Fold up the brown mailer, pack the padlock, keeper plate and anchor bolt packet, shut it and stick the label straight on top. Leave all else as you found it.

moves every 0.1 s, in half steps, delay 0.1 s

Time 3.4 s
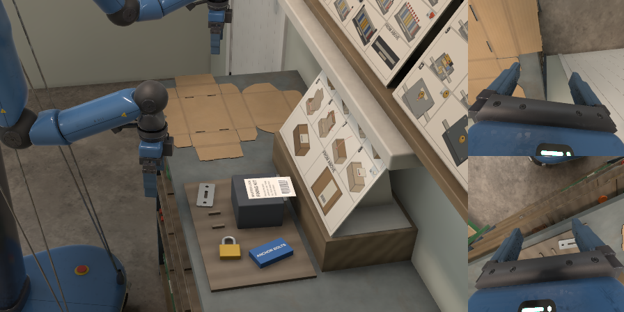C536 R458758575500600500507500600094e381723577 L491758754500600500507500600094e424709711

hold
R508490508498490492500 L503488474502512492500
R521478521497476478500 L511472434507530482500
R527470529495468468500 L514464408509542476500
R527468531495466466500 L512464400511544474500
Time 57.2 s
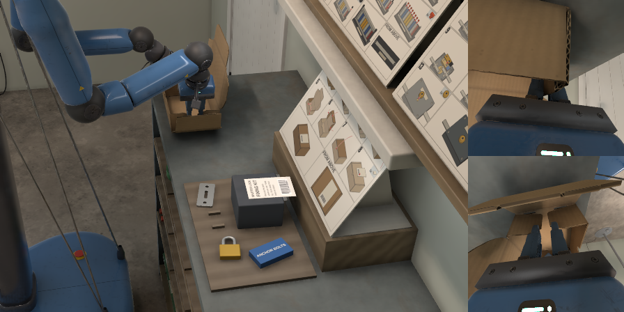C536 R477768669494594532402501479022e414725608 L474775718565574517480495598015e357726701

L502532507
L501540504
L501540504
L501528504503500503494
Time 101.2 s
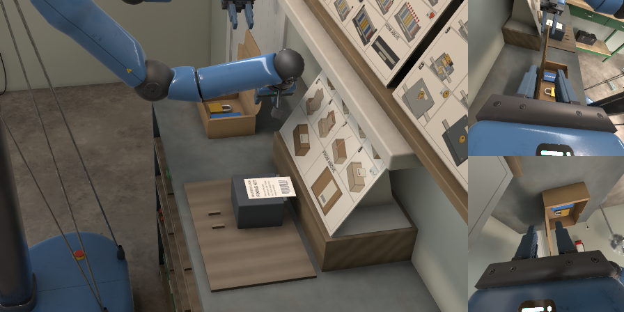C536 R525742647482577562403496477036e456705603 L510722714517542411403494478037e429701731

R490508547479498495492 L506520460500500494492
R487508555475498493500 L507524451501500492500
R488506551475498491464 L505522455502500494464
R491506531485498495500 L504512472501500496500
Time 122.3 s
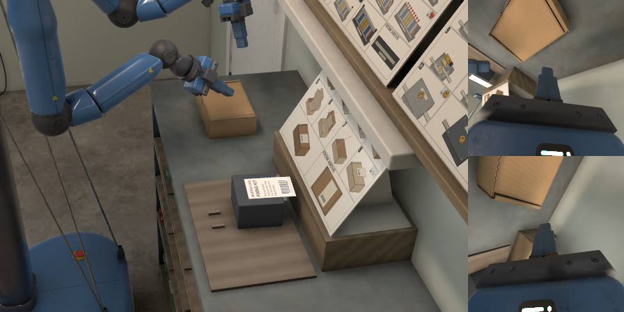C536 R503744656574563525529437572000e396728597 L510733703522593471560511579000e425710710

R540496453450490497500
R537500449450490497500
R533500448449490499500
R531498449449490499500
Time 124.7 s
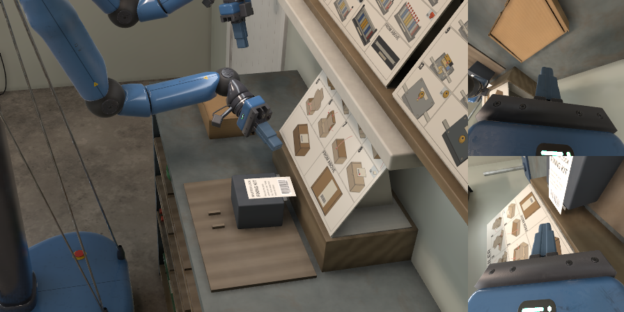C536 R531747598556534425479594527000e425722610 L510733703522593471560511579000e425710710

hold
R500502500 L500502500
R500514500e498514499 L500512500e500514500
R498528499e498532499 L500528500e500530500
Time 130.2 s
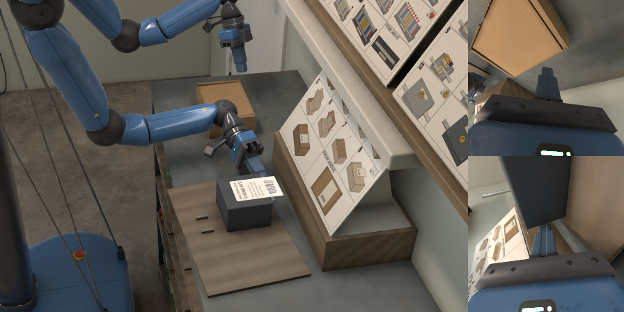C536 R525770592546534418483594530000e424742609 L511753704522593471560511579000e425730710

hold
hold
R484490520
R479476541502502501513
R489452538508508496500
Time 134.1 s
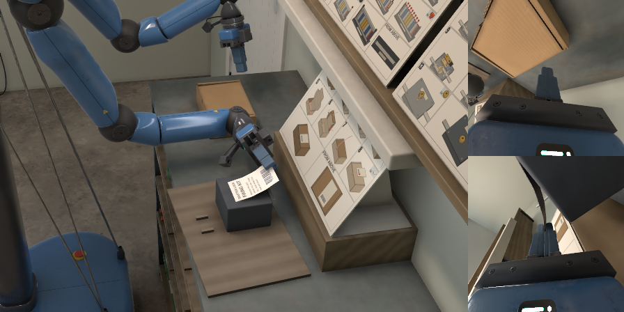C536 R526746581536495407553583516004e430740609 L510753703522593471560511579000e425730710

R493444521511484504500
R494472528519470517500
R494486534522464523500
R495488538521462524500
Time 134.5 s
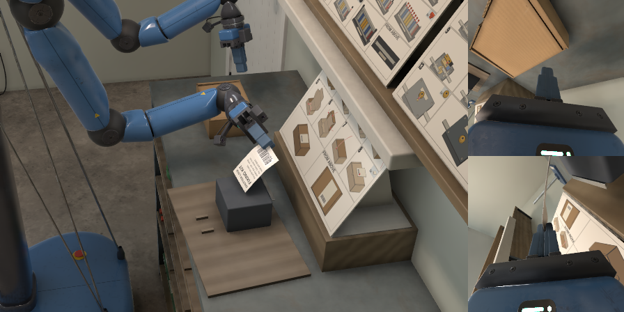C536 R525736585546505411547583529004e423743608 L511753704522593470560511579000e425730710

R495490543523460525500
R497492545523460525500
R497494544524462523500 L500500500
R497492544525462524500
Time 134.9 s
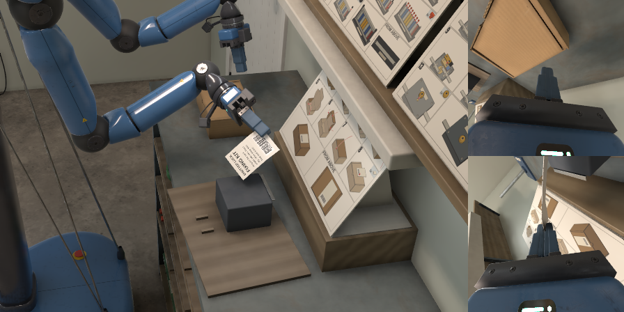C536 R524734596569533435515581556004e415745605 L510753704522593471560511579000e425730710

R495494545525460526500
R492494546521460524500
R492494548512456519500
R492496552504450514500
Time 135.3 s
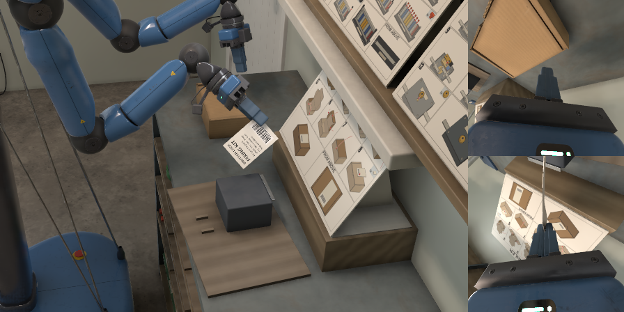C536 R522732606576554465481570569004e415745604 L510753703522593471560511579000e425730710

R490496554500450511500
R487496555501450509500
R487498555499448508500
R486500552499448510500
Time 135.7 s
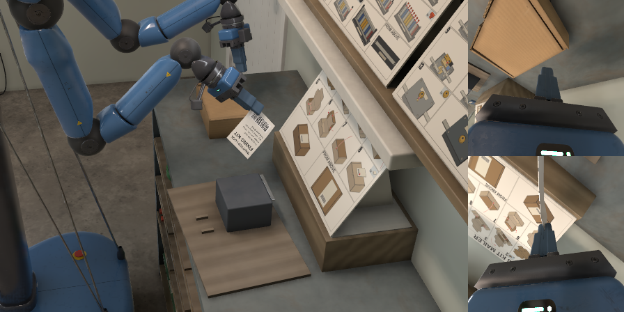C536 R520731616579560492454568558000e414746603 L510753704522593471560511579000e425730710

R483500553499450510500
R483500553499450508500
R481500553501448503500
R479500552503448497500
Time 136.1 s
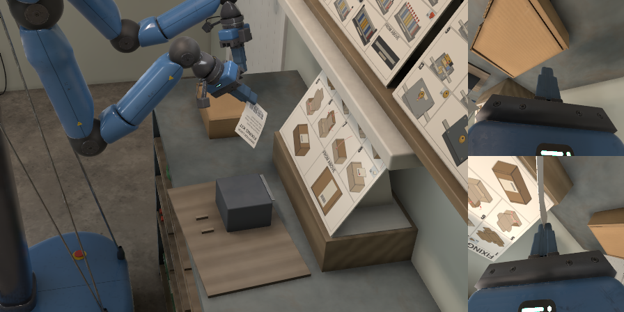C536 R516731630571566525430564531000e416745601 L510753704522593471560511579000e425730710

R478502551504450495500
R476500551506450494500
R474500550507448492500
R474502550505448491500
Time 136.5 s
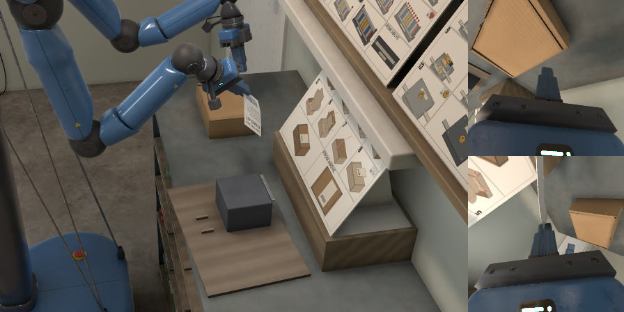C536 R511732641558561553426567504000e415745600 L510753703522593471560511579000e425730710

R473504552505448491500
R472506549507450492500
R471510547515454495500
R471512545525456496500
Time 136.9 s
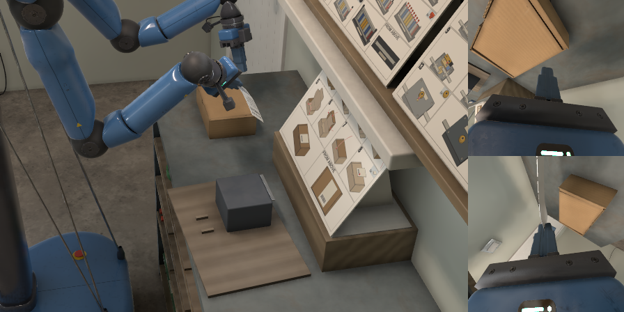C536 R505733653537555575434572480000e417745600 L510753704522593471560511579000e425730710

R473512541531458496500
R473514539531460496500
R473516541531460496500
R470518542533458497500
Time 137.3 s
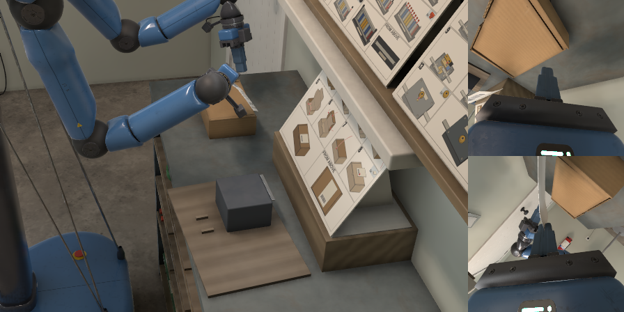C536 R499736662511535593443579477000e419745600 L510753703522593471560511579000e425730710

R469520540533458497500
R471520539533460497500
R471518541531460496500
R472516537529462495500
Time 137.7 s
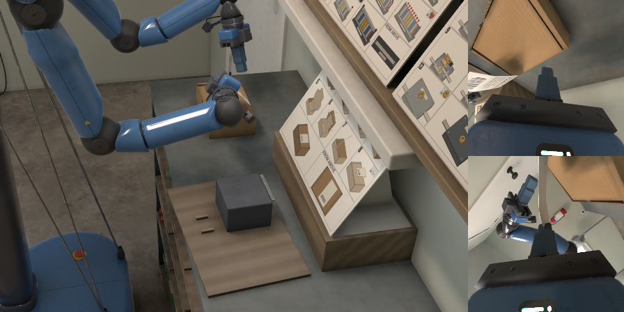C536 R493740670485513598451585481000e424743601 L510753704522593471560511579000e425730710

R483510524518478498500
hold
R498500499500498500500
hold
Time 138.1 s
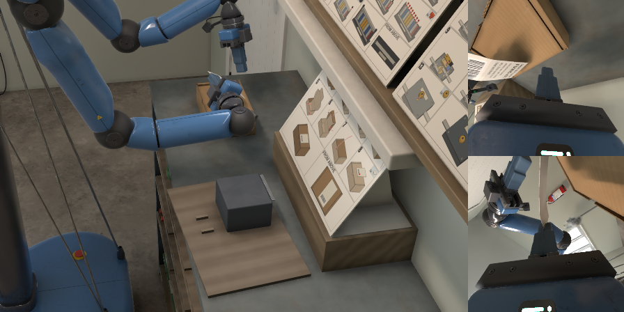C536 R489742676468500595456588485000e430741604 L511753704522593471560511579000e425730710

hold
R508514494510508501500
R514530490520512503500
R508534490518510504500
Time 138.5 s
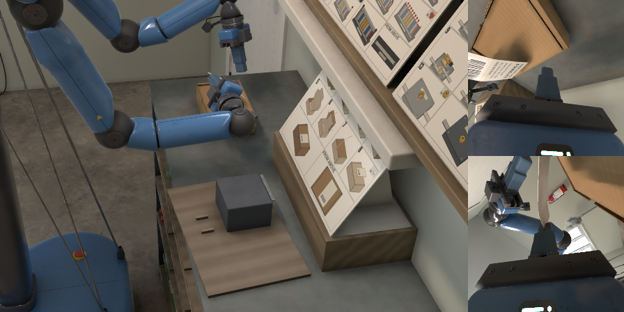C536 R490744675469496595455589489000e430741604 L510753704522593471560511579000e425730710

R500534494511506504500
R497532497505504504500
R494530498501502504500
R494528498498500506500
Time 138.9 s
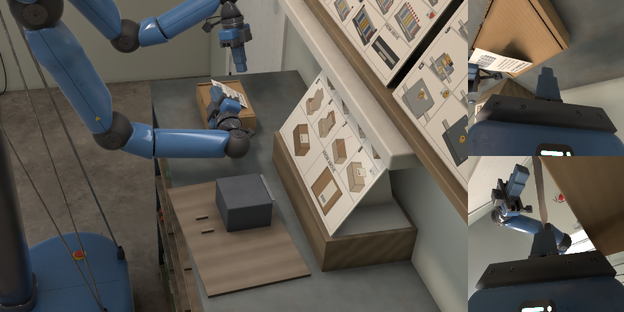C536 R491752673475486596452588500000e429741603 L510753703522593471560511579000e425730710

R494524498
R496512499499500502500
R498504499
hold
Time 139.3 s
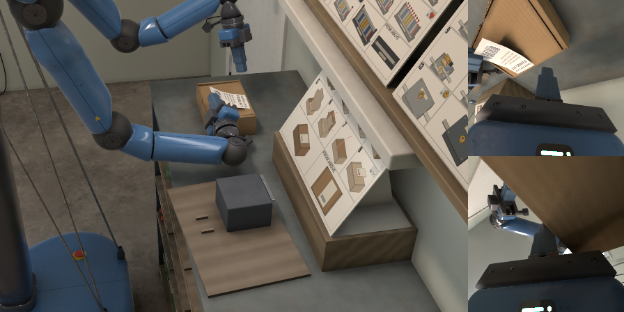C536 R490756673475486596449586499000e429741603 L511753704522593471560511579000e425730710

hold
R499498502500496500500 L501510456
R497498501 L500520411
R499498497500496500500 L499524394498498499500
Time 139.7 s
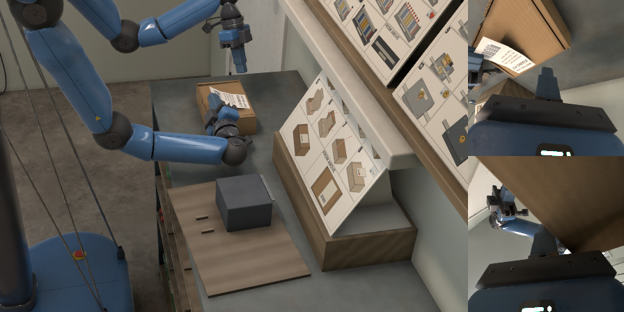C536 R490756673474486596449586499000e430741603 L511754700522593470560511579000e425730708

L501524401
L499528430
R499500502 L500530464
L500532489
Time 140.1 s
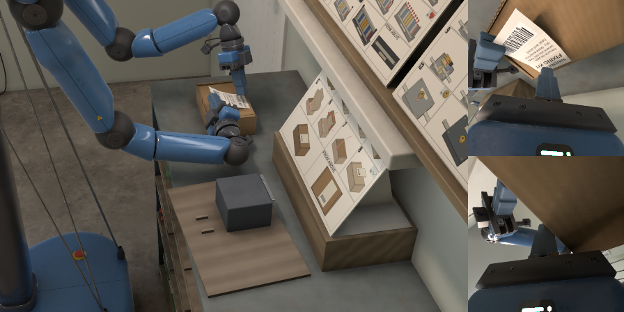C536 R490756673472486595449586498000e431740603 L511761678522593470560511580000e422732700

R499500502500500500514 L501532498
L500518500
R498498499500500500500 L500512500
hold
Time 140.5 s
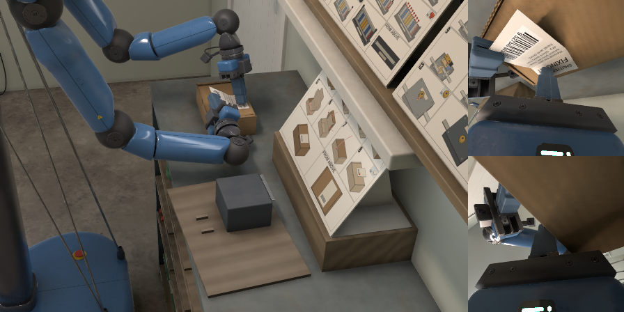C536 R490756673473486595449586498000e431740604 L511764678523593470560512580000e421733700

hold
hold
R498498499
R479490493494498504500
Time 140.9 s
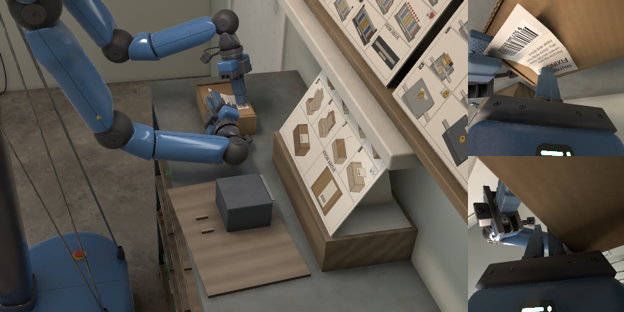C536 R489756673473486595449586498014e431740603 L511765678523593470560511580000e421733699

R462480482487496506500
R465484460475502504500
R482492438464508500500 L500508500
R493498419456510497500 L500498500
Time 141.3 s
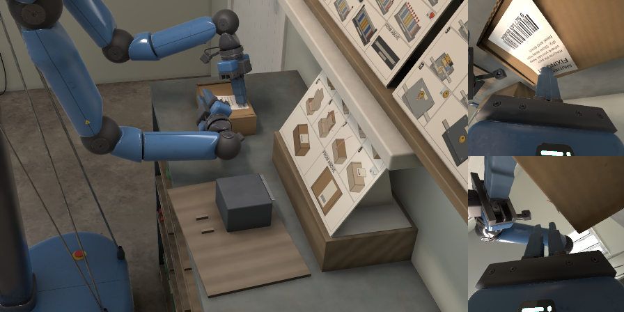C536 R482753666474500596447584486014e418745599 L511765678523593470560511580000e421733699

R499500408453512496500 L494488500
R500504404453516496500 L465486492
R500506404457520495500 L437496486
R498508410461528497500 L450512491
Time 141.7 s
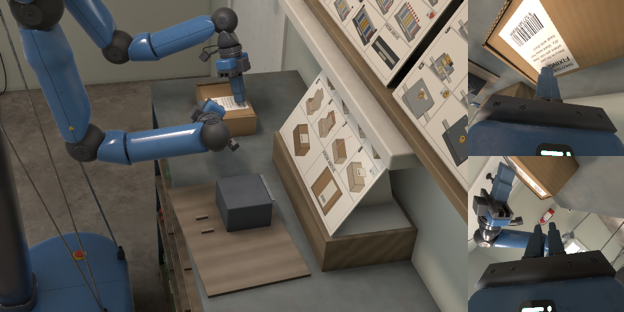C536 R482753646485534593446576464014e411746596 L506763676522593470559512580000e415736699

R500512417463536496495 L482520496
R504516417465540496500 L498516499
R505518413467542497500 L502508501
R506518411467542497500 L502498501
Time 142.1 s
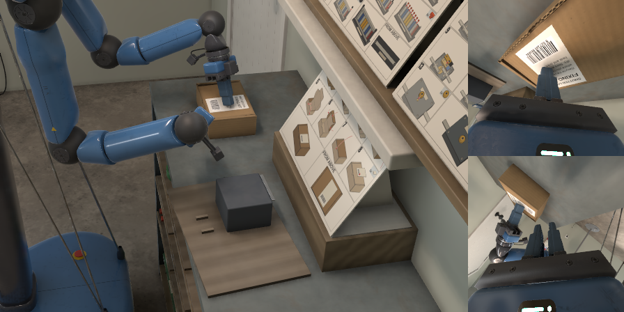C536 R482755629508556583439568460009e403747596 L501765676523592470560511580000e413737699

R506518411465542496500 L496486499
R504518410465542496500 L465486492
R502518410465542496500 L437496486
R502516411465542496503 L453512490
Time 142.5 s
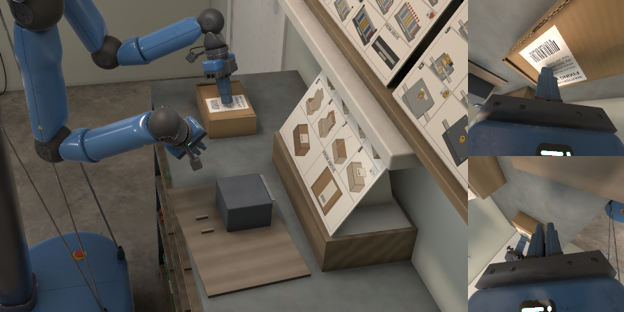C536 R483759609534574559428560466008e393748598 L498763675522593470559512580000e411739699

R504516417465540496492 L482522496
R510522423471532498500 L498516499
R518526430477524498500 L502504501
R529534430481518500500 L502482501
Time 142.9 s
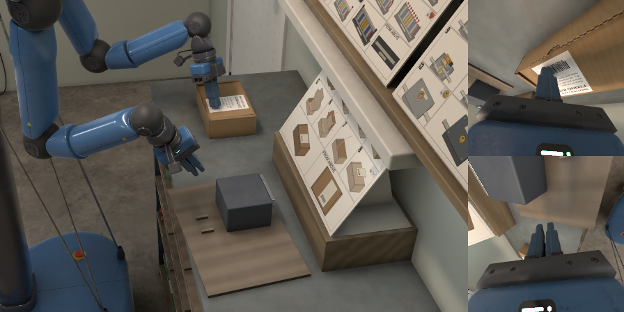C536 R484763589549583525420555475009e387747600 L492765674523592470560511580000e405741699

R533538435485512499500 L502456507500498500513
R522524461492506499500 L497448527499492497500
R507508487 L489456549496484494533
L483464572493474491500
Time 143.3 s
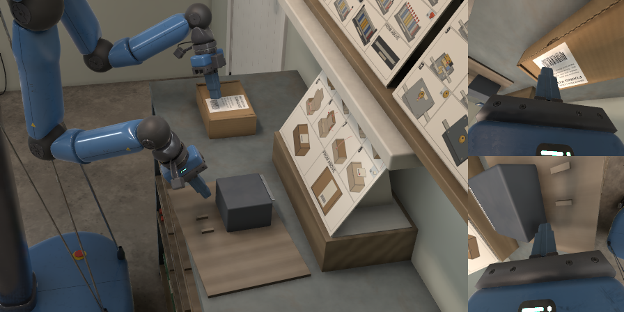C536 R489769578551585514418553477000e390747600 L492758676524592470557511581000e407740699

L481468591491468490540
L481470595491468490540
L481470595491468490540
L482470593491468488536
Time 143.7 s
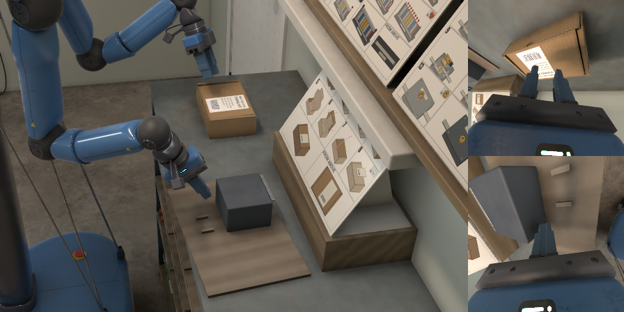C536 R489769578551585514418553477000e390747599 L487750697539587471536514592045e398743706

L482470593491466488540
L482470593491466490527
L481472589493470491500
L490484554496482494500
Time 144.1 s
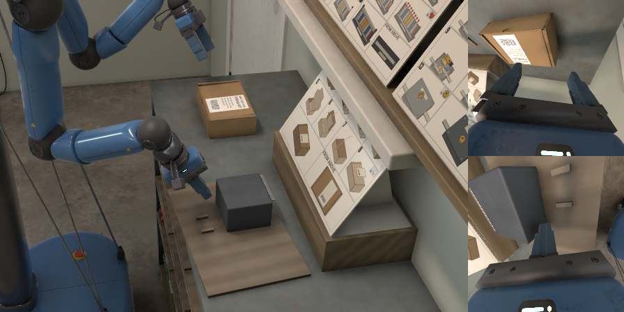C536 R489769578551585514418553477000e391747599 L484743716552582476516518597094e394744710

L498494516
hold
L501500498
hold
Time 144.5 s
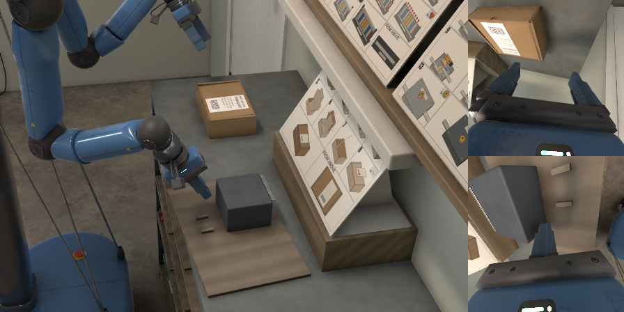C536 R489769578551585514418553477000e390747599 L482741723555580479509520598094e393745711

hold
R513498505
R526498509502502501500
R528500512502504501500
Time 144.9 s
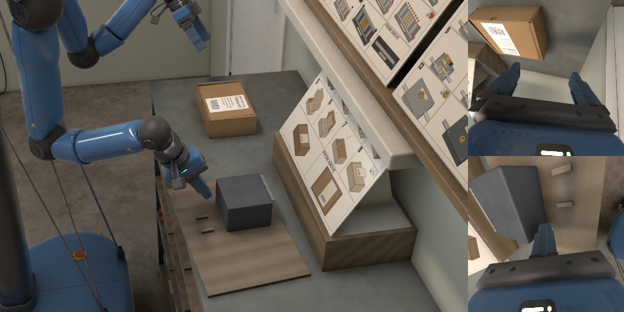C536 R490769578551585514418553477000e391747599 L482741723555580479509520598094e393745711

R526500511500508500500
R524500511500508500500
R526500511501508498500
R528500512501508498500
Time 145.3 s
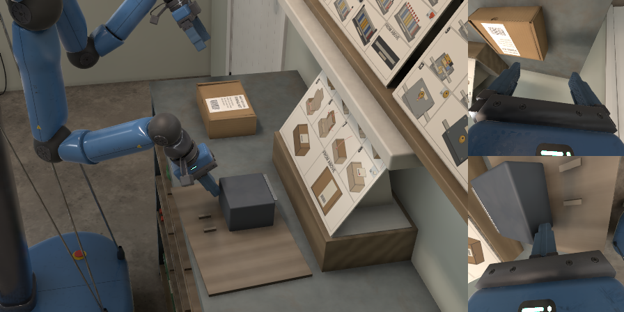C536 R495769581551585512417552481000e395748597 L482741723556580479509520598094e393745711

R530500511500508500500
R528500510500508500500
R526500511501508498500
hold
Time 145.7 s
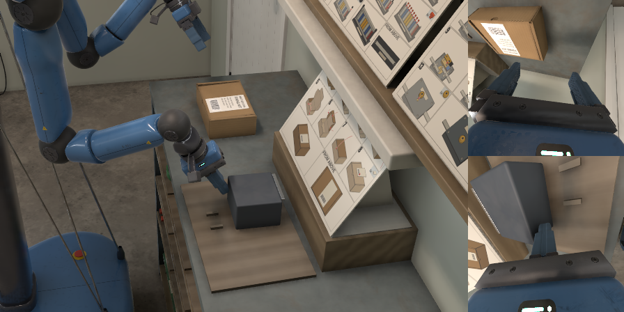C536 R501769583551585508416552486000e399747596 L482741723555580479509520598094e393745711

R506498502
R491488497
R478472490501502498526
R477452486500506500500
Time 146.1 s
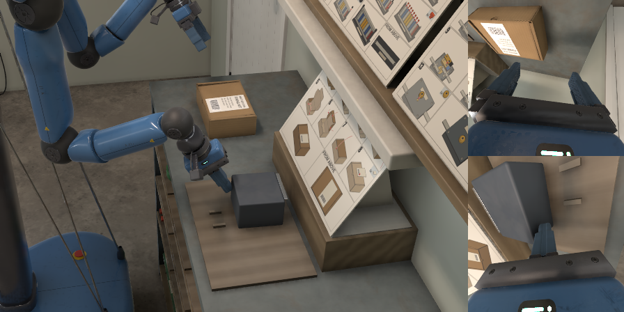C536 R501767583552585508416553488000e398748597 L482741723555581479509520598094e393745711

R485434482500508500540
R495420477501510498540
R500414475501512498540
R502412475501512498540
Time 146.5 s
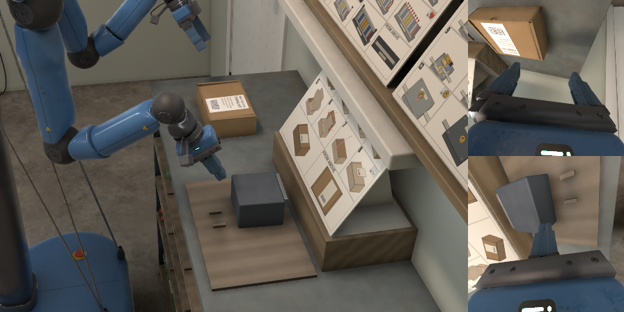C536 R498754580553584505416554493008e402747595 L482741723555580479509520598094e393745711

R502418477500512500540
R501450485500506500540
R501484496500502500540
R500498500500500500529
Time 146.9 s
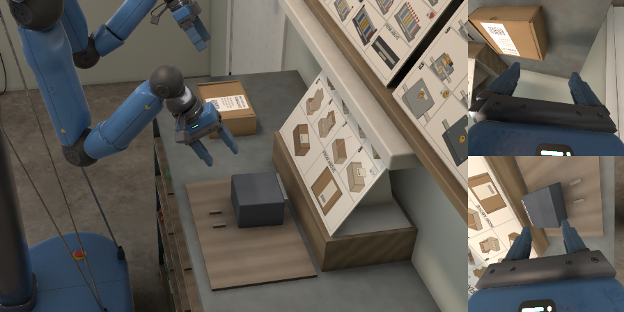C536 R498738575554584501416554499065e413746592 L482741723555581479509520598094e393745711

hold
hold
hold
hold
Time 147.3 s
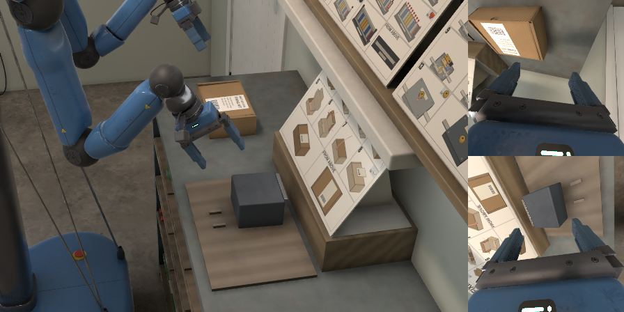C536 R498738575554584501416554499094e413746592 L482741723555580479509520598094e393745711

hold
hold
hold
hold
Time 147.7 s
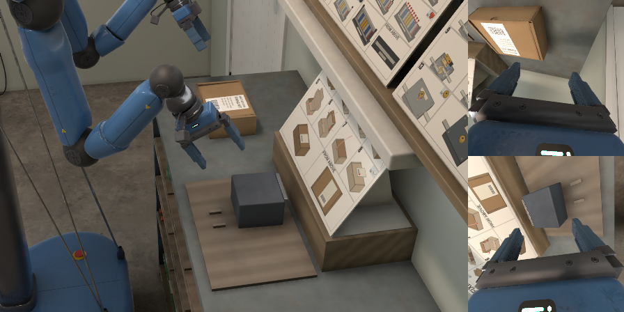C536 R498738575554584501416554499094e413746592 L482741723555581479509520598094e393745711

hold
hold
hold
hold
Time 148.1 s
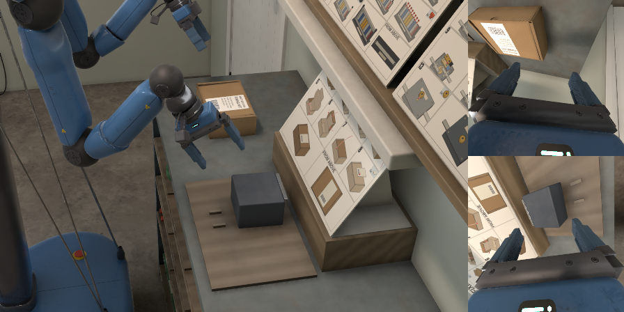C536 R498738575554584501416554499094e413746592 L482741723555580479509520598094e393745711

done
